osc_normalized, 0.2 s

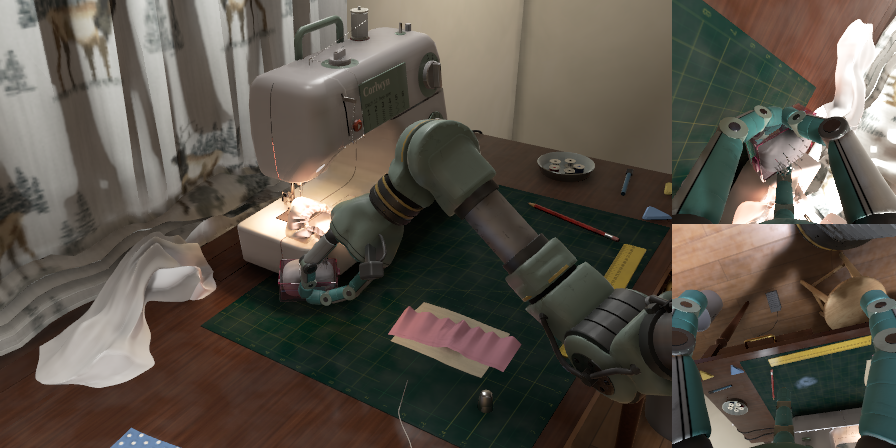R 441 -81 977, 0 0 -100, 0 100 0, 142, tips 0 -82 147, 71 41 147, -71 41 147. L 544 516 833, 14 63 -77, -40 74 53, 36, tips 0 4 146, 5 -5 147, -58 -33 147. Camera -213 590 1348, 86 -12 -49, -16 -99 -3

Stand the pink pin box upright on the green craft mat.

[0.000, -0.003, 0.000, 0.000, 0.000, 0.000, -1.00, 0.000, 0.000, 0.000, 0.000, 0.000, 0.000, 0.000, 0.000, 0.000, 0.020, -0.286, 0.000, 0.005, 0.007, -0.126, 0.70, 0.000, 0.000, 0.000, 0.000, 0.000, 0.000, 0.000, 0.000, 0.000]
